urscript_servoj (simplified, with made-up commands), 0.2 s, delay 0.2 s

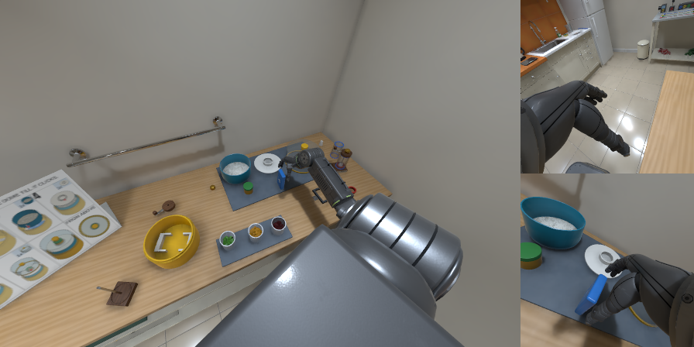R joints -5 34 22 90 42 -60 6, 459 -491 110, 8 20 -98, 93 -38 0, 76, tips 13 -5 105, 20 83 105, 6 84 106, -8 34 55, -18 33 50. L joints -40 142 11 139 -99 76 34, 340 360 285, 36 20 -91, 59 -81 5, 81, tips 13 10 103, 18 -89 104, 3 -90 105, -11 -90 102, -24 -88 86. Torso joints 876. Base. Head -40 49. Camera 113 -51 723, 51 -42 -75, -64 -77 0
right: servoj([-0.0808, 0.5941, 0.3893, 1.5638, 0.7399, -1.0407, 0.0977])
right: rq_move(13)
right: set_thumb([0.013, -0.005, 0.105])
right: set_index([0.020, 0.083, 0.105])
right: set_middle([0.006, 0.084, 0.106])
right: set_ring([-0.008, 0.034, 0.055])
right: set_little([-0.018, 0.033, 0.050])
left: servoj([-0.7037, 2.4818, 0.1859, 2.4314, -1.7221, 1.3235, 0.5898])
left: rq_move(0)
left: set_thumb([0.013, 0.010, 0.103])
left: set_index([0.018, -0.089, 0.104])
left: set_middle([0.003, -0.090, 0.105])
left: set_ring([-0.011, -0.090, 0.102])
left: set_little([-0.024, -0.088, 0.086])
set_torso([0.876])
set_base([0.000, 0.000, 0.0000])
set_head([-0.6984, 0.8482])

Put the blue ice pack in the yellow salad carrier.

right: servoj([-0.0488, 0.6039, 0.1553, 1.7051, 0.2774, -1.1247, 0.1875])
right: set_thumb([0.013, -0.005, 0.104])
right: set_middle([0.006, 0.084, 0.105])
right: set_ring([-0.009, 0.034, 0.055])
right: set_little([-0.017, 0.032, 0.049])
left: servoj([-0.7028, 2.4812, 0.1853, 2.4323, -1.7227, 1.3233, 0.5899])
set_base([0.000, 0.000, -0.0002])
